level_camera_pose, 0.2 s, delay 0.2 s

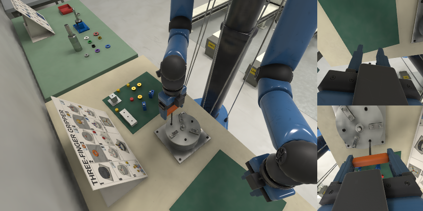R 28 560 371, 0 100 0, -76 0 -65, 79. L 246 540 90, 0 100 0, -26 0 97, 35. Base. Camera 763, -4 82 57, 100 5 0
R507640343500600500424500435079 L562635273500600500474500597035 B500500500

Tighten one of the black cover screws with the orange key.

R507642343500600500427500432069
